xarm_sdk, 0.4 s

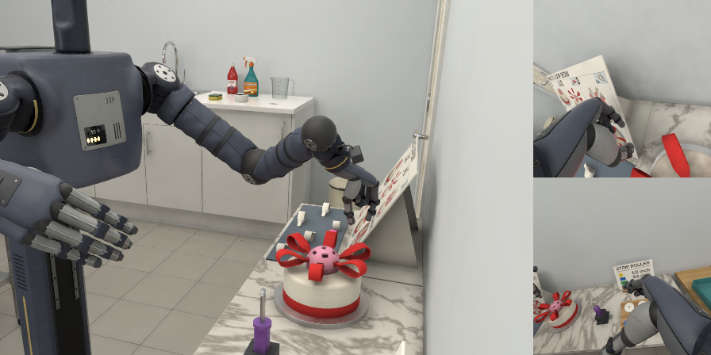R 480 -342 321, 7 76 -64, 100 -9 0, 96, tips 15 -12 123, 21 106 124, 4 106 125, -13 107 122, -28 104 102. L 626 254 160, 4 0 -100, -54 -84 -2, 18, tips 15 -24 124, 15 -70 125, 6 -44 74, -10 -40 66, -22 -39 59. Base. Camera 928 -715 545, -47 84 -29, 87 49 2
right.set_servo_cartesian([480.0, -342.3, 320.5, -180.0, -50.1, 84.7])
right.set_gripper_position(850)
right.move_thumb(15.0, -12.1, 123.0)
right.move_index(21.1, 105.7, 124.2)
right.move_middle(4.0, 106.4, 125.3)
right.move_ring(-12.5, 106.7, 121.6)
right.move_little(-28.1, 104.4, 102.2)
left.set_servo_cartesian([626.3, 254.1, 159.5, -178.9, -1.9, -33.0])
left.set_gripper_position(159)
left.move_thumb(15.1, -23.8, 124.2)
left.move_index(15.0, -69.7, 125.2)
left.move_middle(6.1, -43.7, 73.9)
left.move_ring(-9.6, -40.1, 65.8)
left.move_little(-21.7, -38.7, 59.4)
base.move(0.0, 0.0, 0.0)

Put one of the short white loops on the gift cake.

right.set_servo_cartesian([479.9, -342.2, 320.5, -180.0, -50.1, 84.7])
right.move_thumb(14.9, -12.0, 123.1)
right.move_index(21.1, 105.6, 124.3)
right.move_middle(3.9, 106.3, 125.3)
right.move_ring(-12.6, 106.7, 121.6)
left.set_servo_cartesian([571.5, 341.8, 149.4, -179.3, 7.0, -43.8])
left.move_thumb(15.1, -24.7, 124.2)
left.move_index(14.8, -68.4, 125.0)
left.move_middle(6.1, -44.1, 73.6)
left.move_ring(-9.7, -39.9, 65.5)
left.move_little(-21.3, -38.8, 58.8)
